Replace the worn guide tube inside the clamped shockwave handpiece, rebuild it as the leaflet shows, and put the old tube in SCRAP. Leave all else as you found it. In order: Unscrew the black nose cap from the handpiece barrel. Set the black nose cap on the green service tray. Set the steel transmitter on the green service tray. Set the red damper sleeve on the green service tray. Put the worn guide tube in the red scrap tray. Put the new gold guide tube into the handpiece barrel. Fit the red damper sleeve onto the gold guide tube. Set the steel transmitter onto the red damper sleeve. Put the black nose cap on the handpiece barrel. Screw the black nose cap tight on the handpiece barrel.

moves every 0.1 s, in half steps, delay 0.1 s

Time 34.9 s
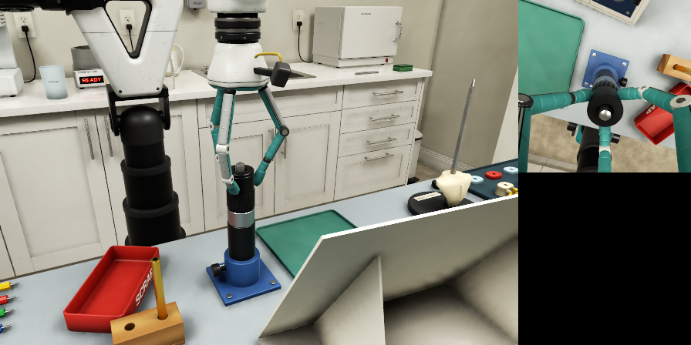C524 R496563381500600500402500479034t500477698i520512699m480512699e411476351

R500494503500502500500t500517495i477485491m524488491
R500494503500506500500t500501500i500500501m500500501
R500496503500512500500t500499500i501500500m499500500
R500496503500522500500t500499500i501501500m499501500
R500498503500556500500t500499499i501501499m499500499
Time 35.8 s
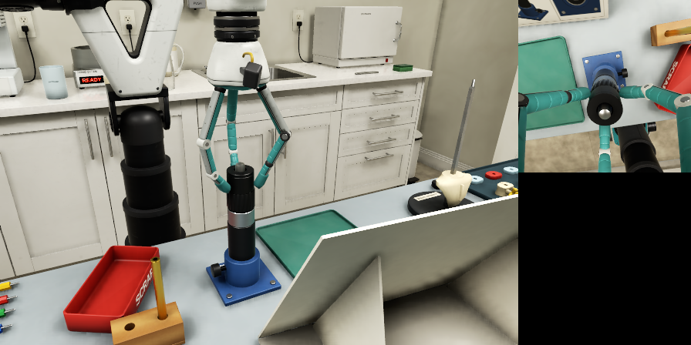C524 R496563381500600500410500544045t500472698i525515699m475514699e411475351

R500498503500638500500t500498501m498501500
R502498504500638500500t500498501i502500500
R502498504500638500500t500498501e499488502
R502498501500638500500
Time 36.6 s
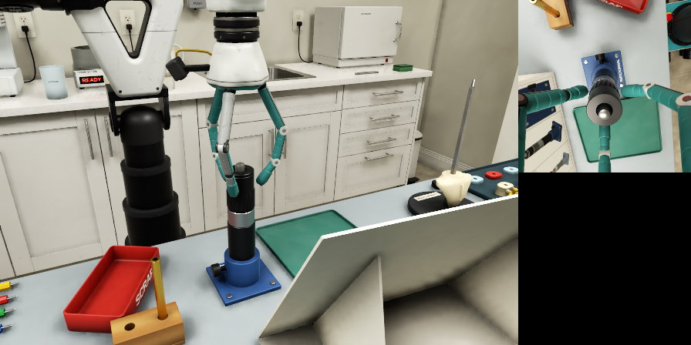C524 R496563381500600500546500589049t500469699i527515699m473515699e411471352

R502500504500638500500e500486503
R502498504500638500500
R500498503500638500500
R500498503500638500500
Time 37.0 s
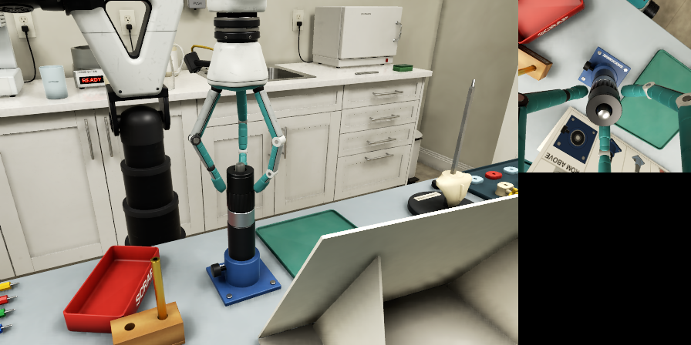C524 R496563381500600500596500529049t500469699i527515699m473515699e412469353

R500500503500638500500e500488503
R500500503500638500500
R500498503500638500500e499480504
R502498504500638500500
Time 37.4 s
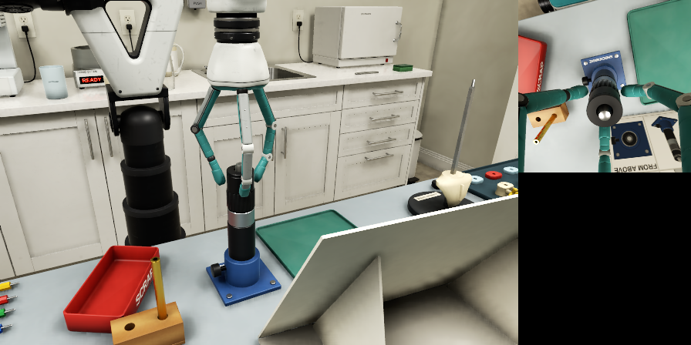C524 R496563381500600500587500451049t500469699i527515699m473515699e412466353

R502498501500638500500
R502498501500638500500e499482504
R502498501500638500500
R500498503500638500500
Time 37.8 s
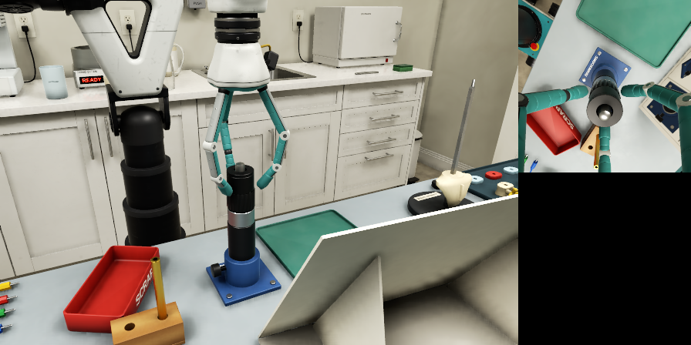C524 R496563381500600500526500403049t500469699i527515699m473515699e413463354

R502500504500630500500e502478507
R500498503500594500500
hold
hold
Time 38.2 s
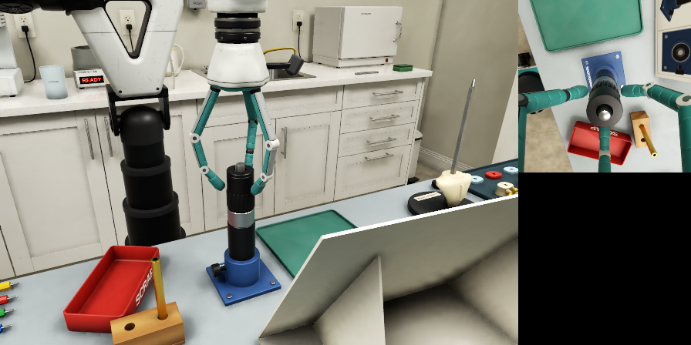C524 R496563381500600500466500406049t500469699i527515699m473515699e413460355

hold
hold
R500498503500498500500t500502500i498499500m502499500
R500498503500494500500t500505500i496498500m503498500
R500498503500492500500m503498500
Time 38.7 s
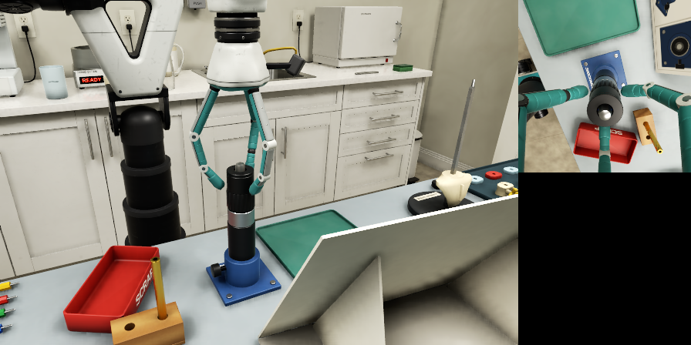C524 R496563381500600500467500406044t500471699i525514699m475514699e413460355

R500500503500490500500t500505500i496498500m503498500
R502500504500490500500t500504500i496498500m503498500
R502498504500482500500m503498500
R502498501500448500500t500507498i492495498m508495498
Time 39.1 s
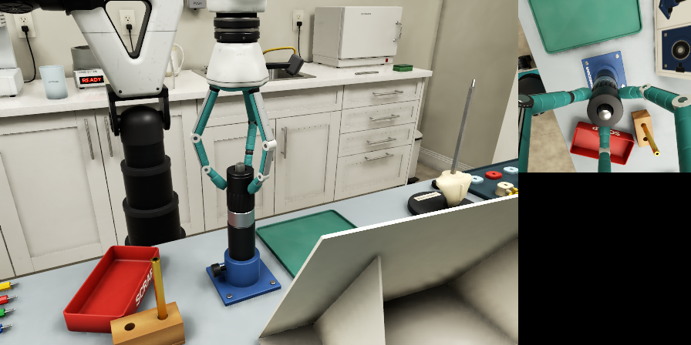C524 R496563381500600500471500404038t500475700i522513699m477513699e413461355

R502498501500408500500t500521493i474484490m526486490
R502498501498378499500t500530489i463477483m538480483e495518493
R502498501498368499500t500523492i472481488m530485488
R500496503498364499500t500521493i474482489m529486489
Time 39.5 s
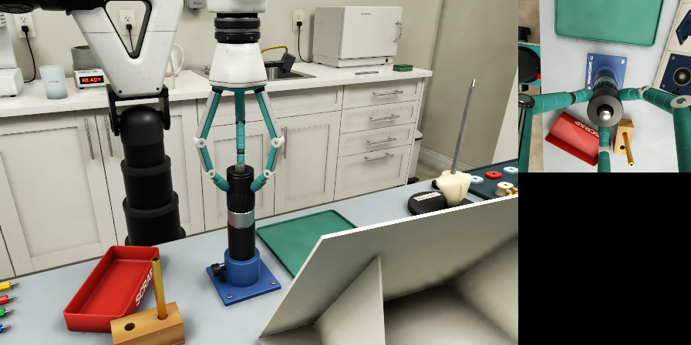C524 R496563381500600500531500405034t500477699i520513699m478511699e413463354

R502496501500362500500t500524492i471480487m532484487
R502496501500362500500t500522492i473481488m530486488e497518495
R503496503500362500500t500520494i476482490m528487490
R503496503498362499500t500523492i472480487m531485487
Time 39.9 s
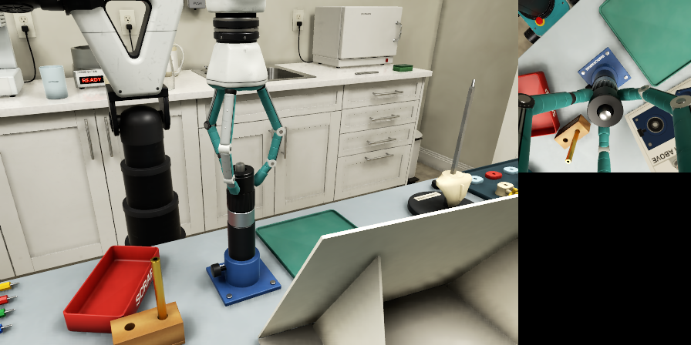C524 R496563381500600500590500456034t500477698i520513699m479512699e412467353

R503496503498362499500m531485488e500514497
R503496503500362500500t500526491i468479485m535483486
R502496504499362502500t500531488i462476481m539480482
R502496504499362502500t500532488i460475480m541479481e500514497
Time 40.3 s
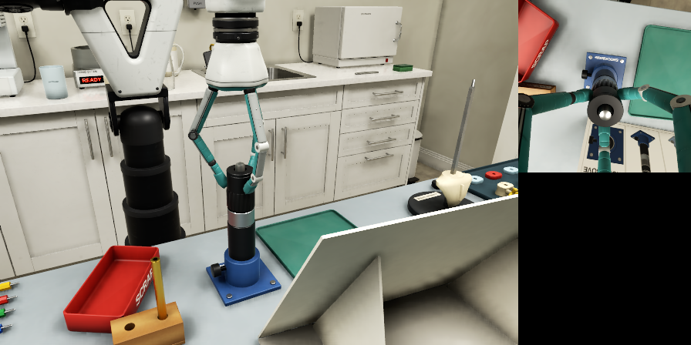C524 R496563381500600500597500524034t500477698i521512699m479512699e411469352

R502496504498362499500i461475480
R502496504500362500500
R502496504500362500500t500528490i465477483m536482484e495514496
R502496504500362500500t500531488i462475480m540480481
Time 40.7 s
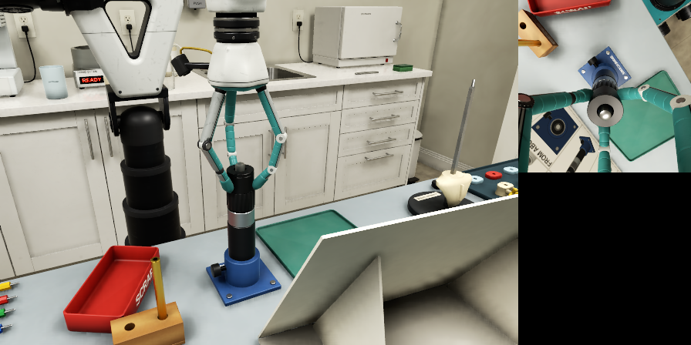C524 R496563381500600500542500591034t500478698i521512699m479512698e411472352

R501496506500362500500t500528490i465477483m536482484e497510497
R501496506498362499500t500523493i471481487m530485488
R501496506498362499500t500527491i466478484m535482485e498506499
R501496506498362499500t500530489i462476481m539480482
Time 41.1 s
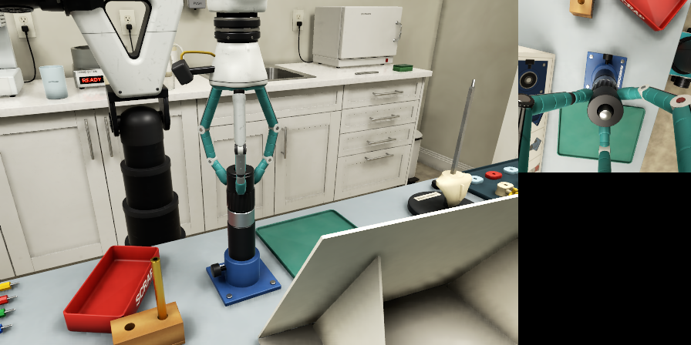C524 R496563381500600500474500596034t500477698i521512699m479512699e411474351

R501496506500362500500t500532488i461475480m540479481
R501494506500362500500t500531488
R500494503500362500500e498508499
R500494503500362500500
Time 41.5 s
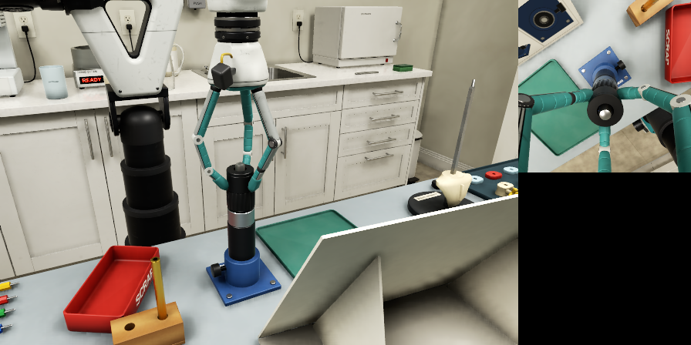C524 R496563381500600500413500548034t500477698i521512699m480512698e411476351

R500494503498368499500
R500494503498406499500
hold
R500496503500482500500
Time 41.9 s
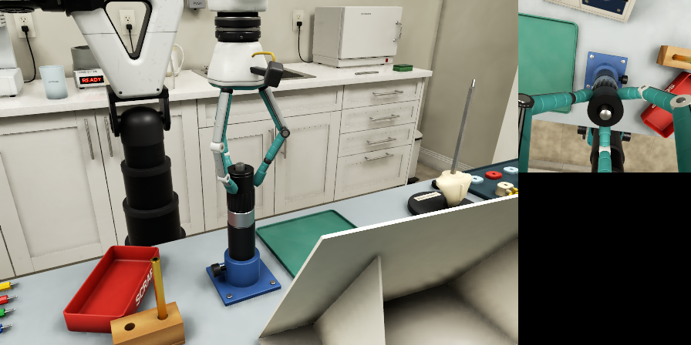C524 R496563381500600500401500483034t500478698i521512699m480512698e411477351

hold
hold
hold
R500496503500504500500t500516495i479487492m521489492
R500496503500508500500t500500501i500500501m500500501
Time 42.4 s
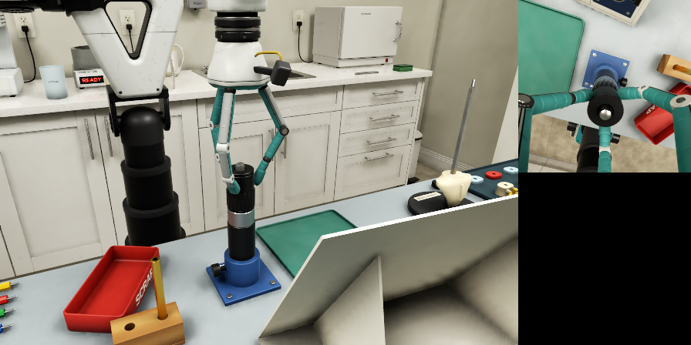C524 R496563381500600500402500479034t500478698i521512699m480512698e411477351

R500496503500512500500t500499500i501500500m499500500
R500496503500520500500t500499500i501501500m499500500
R500498503500554500500t500499499i501501499m499500499e502492501
R500498503500594500500t500498499m498501499
